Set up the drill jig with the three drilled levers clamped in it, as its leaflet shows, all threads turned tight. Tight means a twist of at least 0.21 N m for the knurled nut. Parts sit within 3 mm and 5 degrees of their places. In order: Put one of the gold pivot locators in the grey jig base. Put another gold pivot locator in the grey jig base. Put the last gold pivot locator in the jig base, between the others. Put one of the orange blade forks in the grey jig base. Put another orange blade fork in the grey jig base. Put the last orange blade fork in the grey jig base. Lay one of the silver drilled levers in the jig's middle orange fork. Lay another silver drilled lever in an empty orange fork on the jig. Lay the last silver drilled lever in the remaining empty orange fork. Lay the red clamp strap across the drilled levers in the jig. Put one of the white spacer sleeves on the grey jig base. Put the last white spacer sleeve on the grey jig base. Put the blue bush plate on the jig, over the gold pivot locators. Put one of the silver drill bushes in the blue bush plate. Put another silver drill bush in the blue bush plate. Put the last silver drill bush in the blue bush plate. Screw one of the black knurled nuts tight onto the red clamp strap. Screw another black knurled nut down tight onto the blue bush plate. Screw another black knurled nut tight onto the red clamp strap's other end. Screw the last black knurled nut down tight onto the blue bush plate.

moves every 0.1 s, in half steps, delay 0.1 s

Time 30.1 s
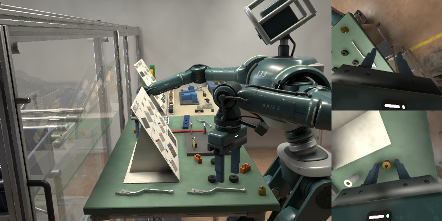C514 R469623607496598478402500520046e542553639 L537595435500600501429500430056e603550399

hold
hold
R500500500500500500460
R500500500500500500460
R500500500500500500460
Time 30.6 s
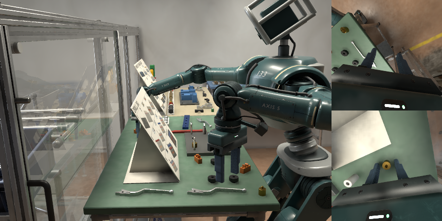C514 R469624607496598478402500520037e542553639 L537595435500600501429500430056e603550399

hold
hold
hold
R500498500
R500492503
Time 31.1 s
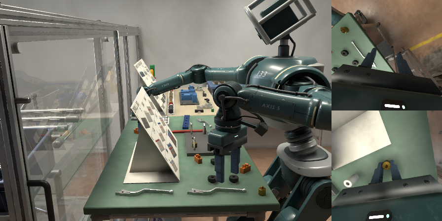C514 R469624607496598478402500520021e542553639 L537595435500600501429500430056e603550399

R498484510e504484504
R502480528
R508480548
R523476561
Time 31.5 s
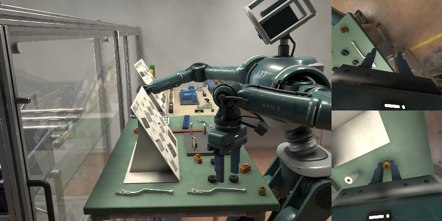C514 R469621609496598479402500520021e542551640 L537595435500600501429500430056e603550399

R541466563 L500500500
R561456555500502500500
R576450541
R586448523500502500500
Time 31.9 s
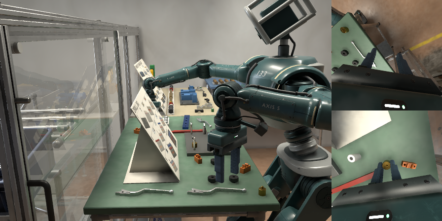C514 R477614622495597478402500521021e552548650 L537595435500600501429500430056e603550399

R589448503500502500500
R591454485
R590460469500504497500
R586468454
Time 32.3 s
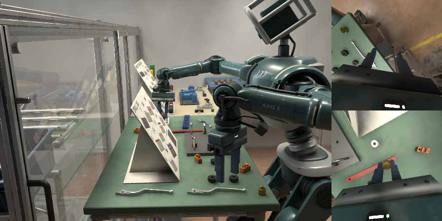C514 R496604623494597478403499522021e569545661 L537595435500600501429501430056e603550399

R582476441
R575486431500502500500e530496510
R569496422500504500500e515490505
R562508418499504499500e494496497
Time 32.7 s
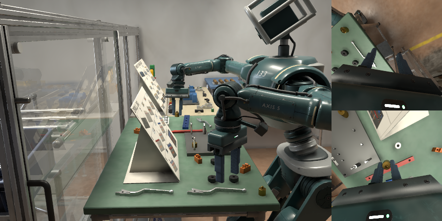C514 R513599612494598479403500524021e578545665 L537595435500600501429501430056e603550399

R552520419e485498495
R541532430499502499500
R531540445
R519542465499502499500
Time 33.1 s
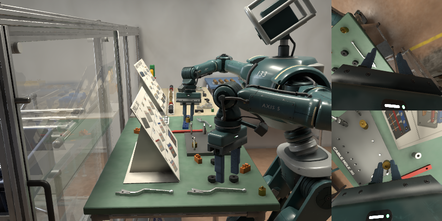C514 R524603595494598479404500527021e576544664 L537595435500600501429501430056e603550399

R509542480
R503534492499502501500
R503526497
R500516500500502500500
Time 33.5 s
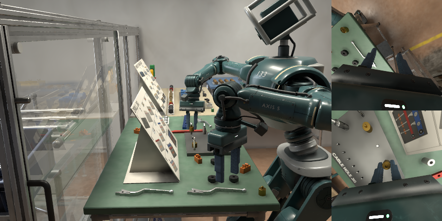C514 R527611590494597478404500528021e572546663 L537595435500600501429500430056e603550399

R500508500
hold
R500500500
hold
hold
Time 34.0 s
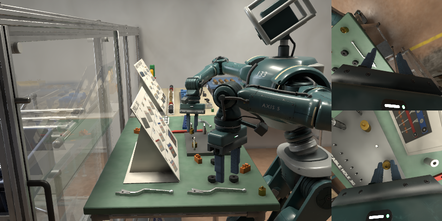C514 R527614590494597478404500529021e572546662 L537595435500600501429500430056e603550399

hold
R501502499
R504504499
R509508497
R507508499
R503510500
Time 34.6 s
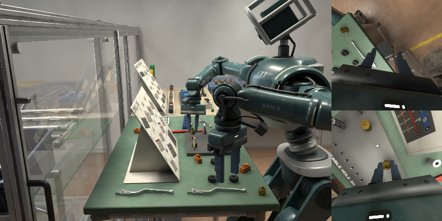C514 R528615590494597479404500529021e572547663 L537595435500600501429500430056e603550399

R500510500
R500510500
R500510500
R500510500
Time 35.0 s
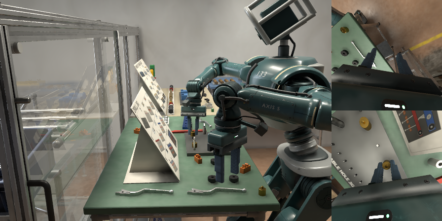C514 R528617590494597479404500529021e572547662 L537595435500600501429500430056e603550399

R500510500
R500510500
R500510500
R500508500
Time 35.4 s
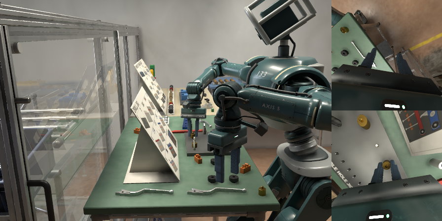C514 R528619590494597479404500529021e572548662 L537595435500600501429500430056e603550399

R500506500
R500506500
hold
hold
R500500500
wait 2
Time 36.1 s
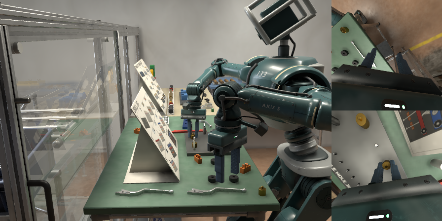C514 R528620590494597479404500529021e571549662 L537595435500600501429500430056e603550399

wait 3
R500500500500500500535 L502498493500498500490
L503494483500496500500
L505490470500496500500
R500498500 L506488458500496500500
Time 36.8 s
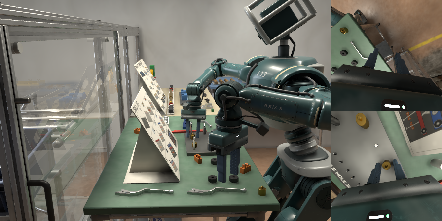C514 R528620590494597479404500529039e571549662 L537594433500600501430500429046e604550399

L510490441500496500500
R500494500 L511496428500496500500
R501486499 L511512422497494500500
R501476501 L510526427
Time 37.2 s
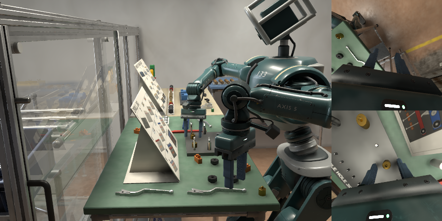C514 R528619590494597479404500529056e572548662 L539593420500600501432501427046e611550400

R500460506504508499500 L508528448499496499500
R501446513509518497500 L505518470
R508434534511522497500 L503508489
R517430558511522495500
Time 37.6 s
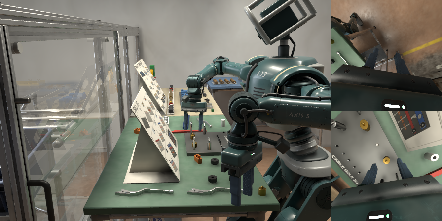C514 R528610592494598483407500536056e573546663 L541597410500600500434500425046e615549401

R524438583511522495500
R528452598511522495500 L499500501
R530466607511522495500
R532476611510522493500
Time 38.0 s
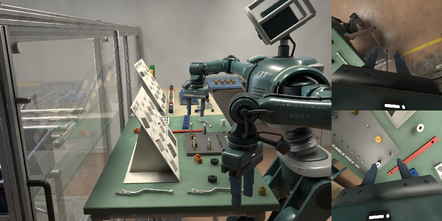C514 R534598609495599491414500551056e586546667 L541598410500600500434500425046e615549401

R533484615510522493500
R532490611510522493500
R524496580509518495500
R515500547506512494500
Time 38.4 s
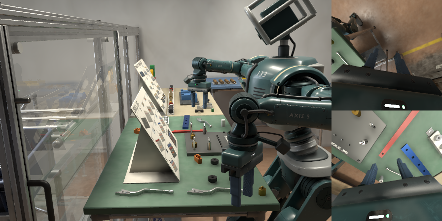C514 R540594631498600498423500563056e604552669 L541598410500600500434500425046e615549401

R505502520504506496500
hold
hold
R500500500
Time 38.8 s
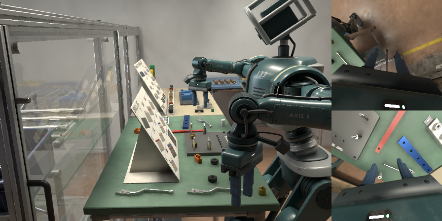C514 R541595635500600500425500566056e607553669 L541598410500600500434500425046e615549401

B499497500
B496493500
B493487500
B490482500
B487476500
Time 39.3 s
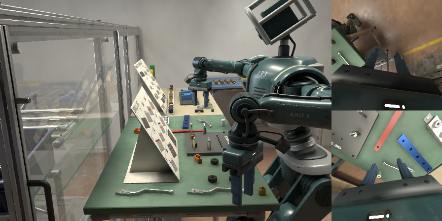C514 R543595638500600500425500566056e608553671 L542598413500600500434500425046e617549403

B485472500
B483469500
B482466500
B481464499
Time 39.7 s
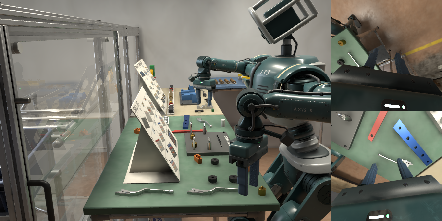C514 R549595649500600500425500566056e615553683 L548598424500600500434500425046e623549414

B480463499
B479462500
B480462500
B481464500
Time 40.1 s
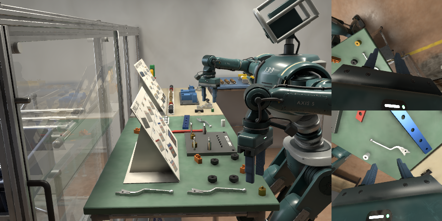C514 R558595664500600500425500566056e624553698 L557598440500600500434500425046e632549430

B482466500
B482468500
B484471500
B487475500
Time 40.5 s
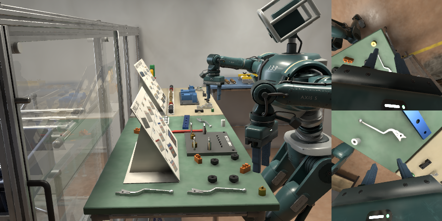C514 R566595679500600500425500566056e632553712 L565598454500600500434500425046e640549444

B490480500
B492485500
B494491500
hold
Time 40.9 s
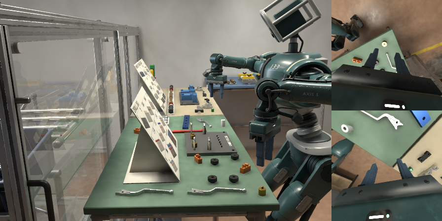C514 R571595688500600500425500566056e637553721 L570598463500600500434500425046e645549453

hold
hold
hold
R501500501
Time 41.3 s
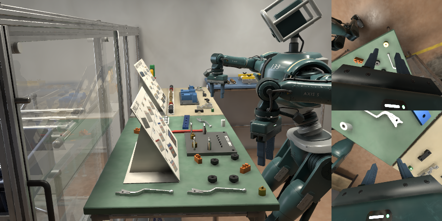C514 R572595688500600500425500566056e637553722 L571598464500600500434500425046e645549454

hold
hold
L500508500
L501520501
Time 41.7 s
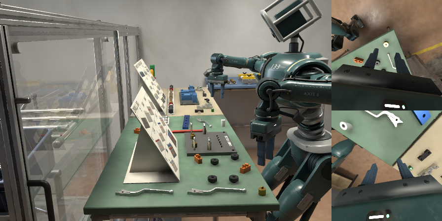C514 R572595689500600500425500566056e638553722 L571598464500600500434500425046e645549454

L503536503
L503548503
L501550501
L500544500
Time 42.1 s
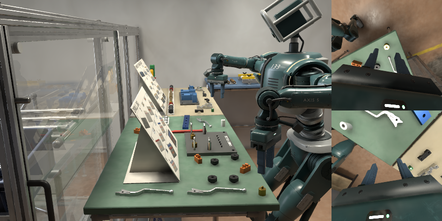C514 R572595689500600500425500566056e638553722 L571606464501600500434500425046e646549454

L500534500
L500524500
L499514501
L500508500
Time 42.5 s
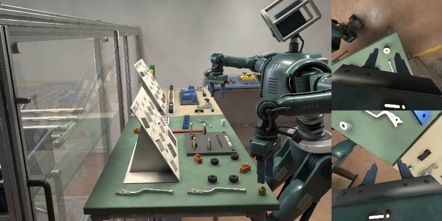C514 R572595689500600500425500566056e638553722 L571612464500600500434500425046e646548454

hold
hold
hold
L497508503
L494518503
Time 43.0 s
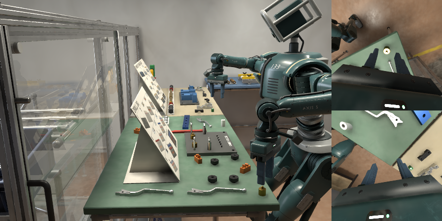C514 R572595689500600500425500566056e638553722 L571613464500600500434500425046e645548454

L494534503
L494544503
L497540503
L499530501
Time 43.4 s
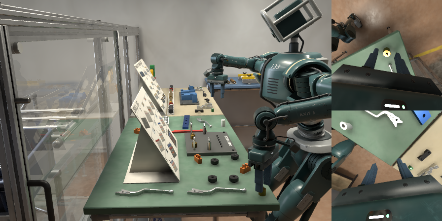C514 R572595689500600500425500566056e638553722 L570621465501600500434500425046e643548453

L500518500
L500510500
hold
hold
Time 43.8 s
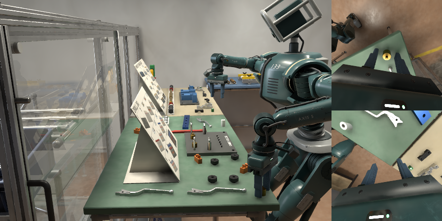C514 R572595689500600500425500566056e638553722 L570624465500600500434500425046e642548453

hold
L500500500500500500460
L500500500500500500460
L500500500500500500460
L500500500500500500465
hold
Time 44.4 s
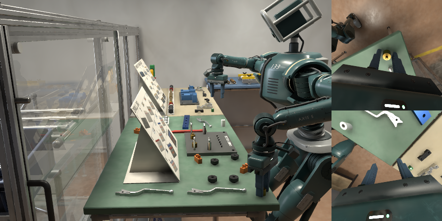C514 R572595689500600500425500566056e638553722 L570624465500600500434500425026e642548453

hold
L500494500
L500484500500502500500
L496468507
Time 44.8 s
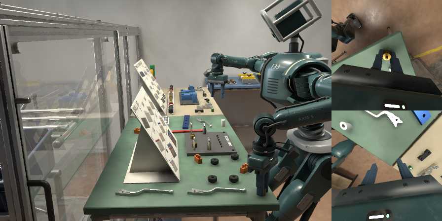C514 R572595689500600500425500566056e638553722 L570624465500600500434500425021e642548453

L493454518500502500500
L487446538500502500500
L476442559
L467444579500502500500
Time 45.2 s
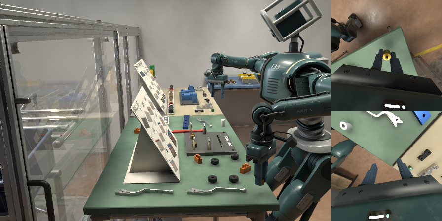C514 R572595689500600500425500566056e638553722 L568615469500600500433500426021e641548453

L464452593
L461460601500502500500
L458468604
L457474605500502500500
